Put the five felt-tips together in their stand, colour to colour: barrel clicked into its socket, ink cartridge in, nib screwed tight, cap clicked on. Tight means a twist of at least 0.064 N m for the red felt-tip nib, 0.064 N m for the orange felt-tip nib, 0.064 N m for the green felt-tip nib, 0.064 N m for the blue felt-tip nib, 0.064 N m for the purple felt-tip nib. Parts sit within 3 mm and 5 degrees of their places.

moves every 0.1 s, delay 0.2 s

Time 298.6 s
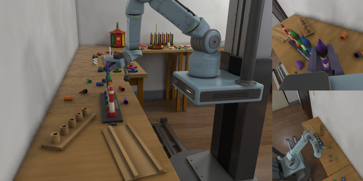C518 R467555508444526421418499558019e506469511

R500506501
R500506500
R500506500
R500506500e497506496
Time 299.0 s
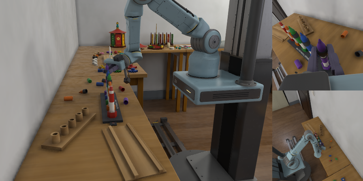C518 R467557508444526421418499558019e505471512

R500504500
hold
hold
R500502500
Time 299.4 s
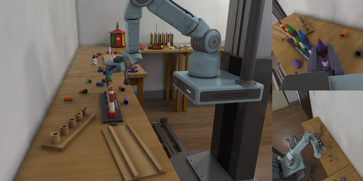C518 R467559508444526421418499557019e503473511

R500502500501500499511
R500501500
hold
hold
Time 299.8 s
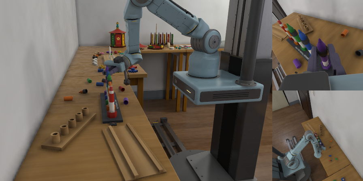C518 R467559508444527421418499557031e504473511

R500500500500500499500
R501500499503500498500
R503500499507498496500
R504501499513493492500
R503502501519487489500
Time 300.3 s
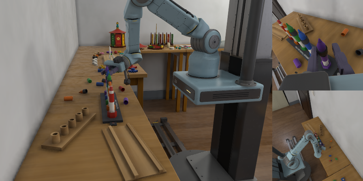C518 R467559508445529422418499557031e504472509

R504502502525479488500e521504461
R504502504528473489500e518512461
R503502504531469492500e517519460
R503502505533468495500e517525458
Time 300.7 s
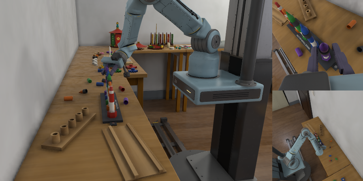C518 R469559508466556424408499540031e512472496

R503502506536466499500e521533453
R502502506535466503500e524540452
R501502505531468506500e526543456
R500501504526472508500e526542462
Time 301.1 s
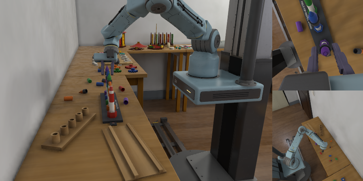C518 R470560511504592461401499486031e523487473

R500501503518480508500
R500501502512487506500
R500501502506493503500
hold
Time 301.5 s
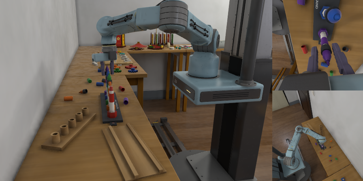C518 R470560512502600497413500451031e532501460

hold
R496500498
R493498497500500500469
hold
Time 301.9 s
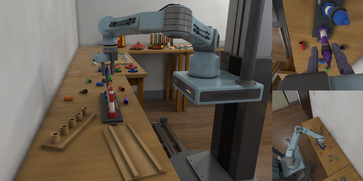C518 R470560512500600500415500448031e533502460

hold
hold
R500500500
hold
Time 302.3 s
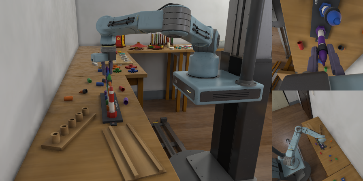C518 R468559512500600500415500448020e532501460

R500500500500503500500
R500500499500514500500
R501500497500526500500
R501501496500537500500e504475506
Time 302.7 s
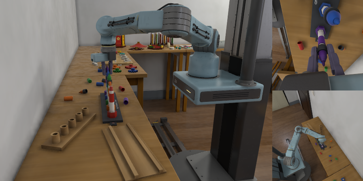C518 R468559512500600500412500452020e532500460

R500501496500544500500e504461512
R499500496500548500500e503468511
R499500495500548500500e502486505
R498501495501548501500
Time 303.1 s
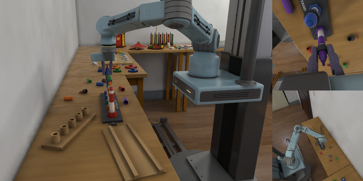C518 R469560510501600500400501508020e533488464

R497501496501547501500
R497501496500547501500e500498501
R496501497500548501500e499499501
R496501498500548500500e498499502
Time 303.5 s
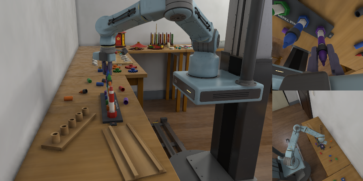C518 R468560509501600500424500566020e534487465

R496501499500542500500e498499502
R497501499500529500500e499500501
R499501499500516500510
hold
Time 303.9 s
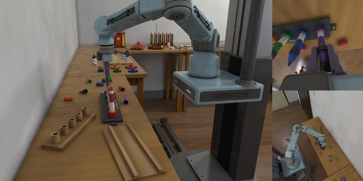C518 R466560508500600500484500599020e533486466

R500500500
hold
R500500500500493500500
R502500498500480500500
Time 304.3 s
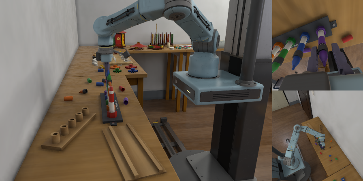C518 R466560507501600500498500600030e533486466

R504499497500468500500e505501496
R506499499500459500500e505502496
R505500502499455500500e503502497
R504500504499453500500e501502498
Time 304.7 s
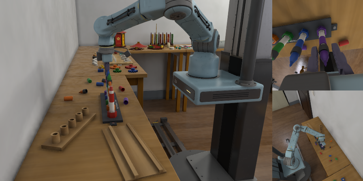C518 R467560507500600500464500593030e534486465

R504500505500453500500e501502498
R503500505500453500500e501502498
R502500505500453500500e499503499
R501500506500453500500e498503500
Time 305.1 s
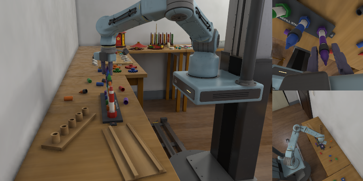C518 R469560508500600500416500555030e535487464

R500500506500454500500e497504500
R499500506500453500500e496508499
R498501506499452500500e495512498
R497501505499452499500e495512498
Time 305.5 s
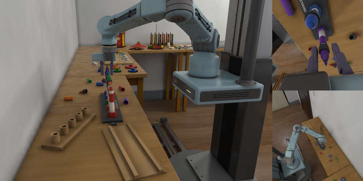C518 R469560511500600500402500478030e534489464

R496500505500451500500
R496500503500452500500
R495500503500452500500e495506501
R494500502499450500500e494510500
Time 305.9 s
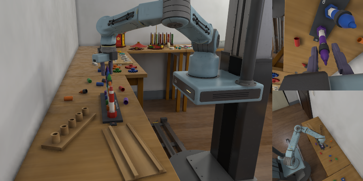C518 R468560513500600500435500424030e532493463

R494500501499449499500
R493500499500449500500
R494501498500449500500e496508500
R495500497500449500500e497512498
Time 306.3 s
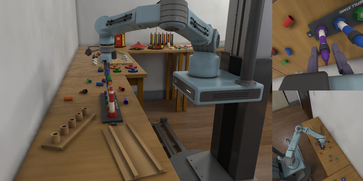C518 R466560514500600500504500400030e529496464

R495500496500448500500e498511498
R498500496500456500500e499509498
R501501495500469499470
R501500496500482500500
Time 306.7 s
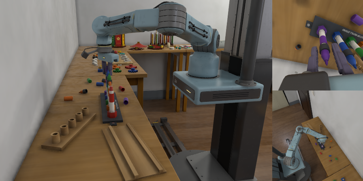C518 R463560512500600500574500433030e528500463

hold
hold
hold
hold
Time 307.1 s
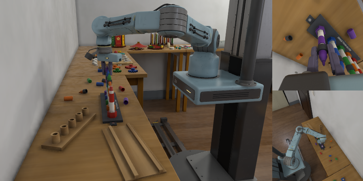C518 R464560511500600500591500459020e529502462

hold
hold
R501500501500513500500
R502501502500527500500
R503501503500540500500e501473509
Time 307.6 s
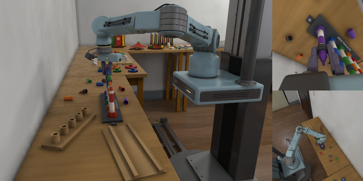C518 R464560511500600500590500456020e529501462

R503500503500547500500e501459515
R504500502500550500500
R504500501500551500500
R505500500500551500500
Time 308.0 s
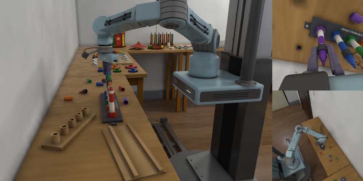C518 R465560512500600500547500412020e530489466

R505500500500550500500
R504500499500549500500e503497499
R504500498500549500500e503499499
R504500497500550500500e504498499
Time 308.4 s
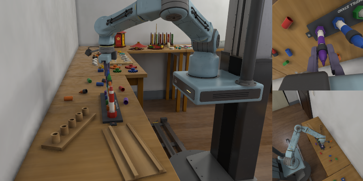C518 R467560513500600500474500404020e531486467

R503500496500549500500e503497500
R502500496500549500500e503497499
R502500495500549500500e502497500
R501500495500548500500e502497500
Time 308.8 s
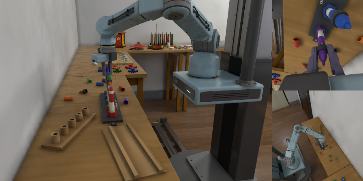C518 R468560512500600500420500439020e532486466

R500500495500547500500e502498500
R499500495500547500500e501498500
R499500495500547500500e501497501
R498500496500547501500e500498501
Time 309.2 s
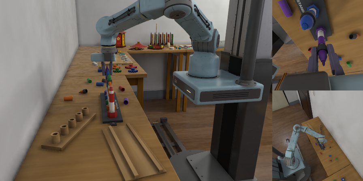C518 R469560510500600500400500507020e533485466

R497500496500547501500e500499501
R497500497499546500500e498500501
R496500497499547500500
R496500498500544500500
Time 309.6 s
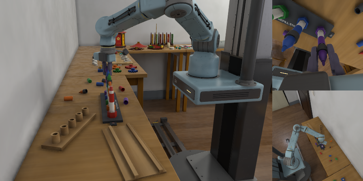C518 R468560508500600501430500571020e534484466

R497500498500533500500
R498500499500519500510
R499500500500508500500
R499500500
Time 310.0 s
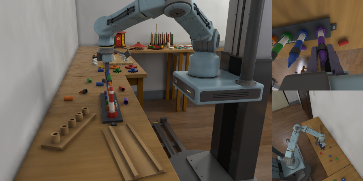C518 R467560508501600500484500599020e533484467

hold
R500500500499497500500
R502500498500484500500e503502497
R504499497500470500500
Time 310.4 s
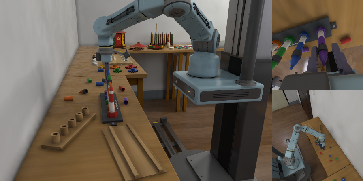C518 R466560507501600500490500600030e533483467

R506499499500461500500e505501497
R505500503499455500500e503501498
R504501503500453500500e502501498
R504500504500453500500e501500499
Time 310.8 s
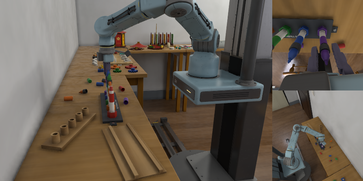C518 R468560507500600500453500588030e534484466

R504500505500454500500e500502499
R502500506500453500500e499501500
R501500506500453500500e498501501
R500500506499453500500e497501501
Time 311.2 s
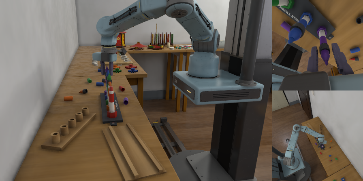C518 R469560509500600500407500537030e534484466

R499500505499453500500e497502501
R497500505500452500500e496502502
R496500505500451500500e495503502
R496500505500450500500e494503502
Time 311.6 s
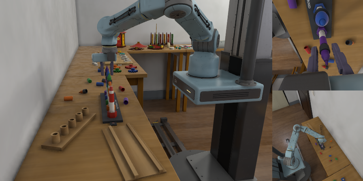C518 R469560511500600500409500459030e533485466

R495500504500451500500e494504502
R495500503500450500500e494504502
R494500502500450499500e495504501
R494500501500449500500e495505501
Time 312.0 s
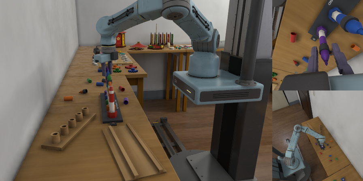C518 R468560513500600500453500412030e531486467

R494500499499449500500e496505501
R494500498499448500500e496505501
R494500497500449500500e497504500
R495500496500448500500e498505499
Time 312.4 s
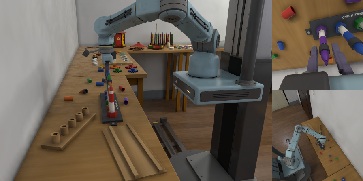C518 R465560513500600500527500404030e529488467

R497500495500453500500
R500501495500465500500
R502500496500477500470
R502500498500490500500
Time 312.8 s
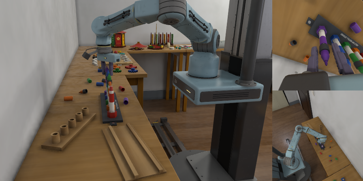C518 R463560512500600500586500448030e529490467

hold
hold
hold
hold
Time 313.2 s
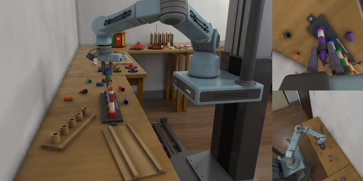C518 R464560511500600500595500468020e530490466

hold
hold
R501500501500513500500
R501501502500528500500e499501500
R502501503500539500500
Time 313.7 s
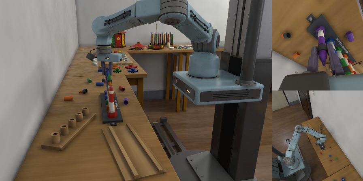C518 R464560511500600500594500465020e530490466

R503501503500547500500
R504501502500550500500e500496502
R504501502500550499500e500498501
R504501501500550500500e501497501
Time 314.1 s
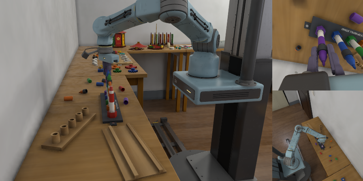C518 R465560512500600500556500417020e530489466

R504501500500550500500e502496501
R505501499500550500500e503496500
R504501498500550500500e503496500
R504501498500549500500e503496500
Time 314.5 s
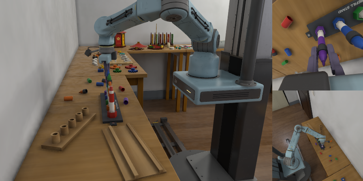C518 R466560513500600500484500401020e531487467

R503501497500548500500e503497499
R503501496500548500500
R502501496500548500500e503498499
R501501495500549500500e503499499
